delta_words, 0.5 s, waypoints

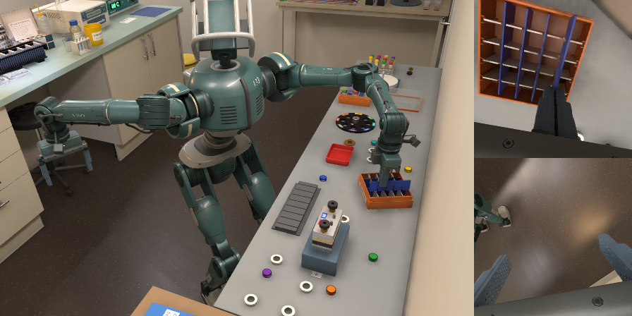R -533 723 1053, 0 100 0, -82 0 -57, 110. L 415 831 1093, -1 100 0, 0 0 -100, 1. Base. Camera 915, -3 55 84, 100 5 0

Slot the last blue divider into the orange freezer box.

L left 1 down 13 near 1 close 1 B500500500
